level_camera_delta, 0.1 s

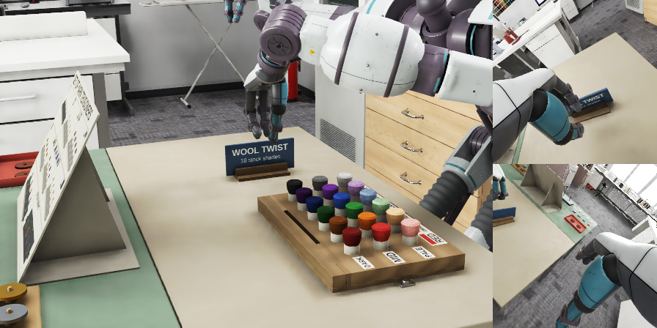R 19 210 2046, 0 100 0, -83 0 -55, 119, tips 21 -14 152, 30 130 154, 6 130 155. L 31 398 1491, 0 100 0, 47 0 -88, 25, tips 21 -35 153, 34 -80 154, 9 -82 154. Base. Camera 1366, -1 30 95, 100 4 0

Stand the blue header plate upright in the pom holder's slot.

R500500500500500500500t500500500i500500500m500500500 L490503540501515500497t500497500i499502500m500502500 B500500500
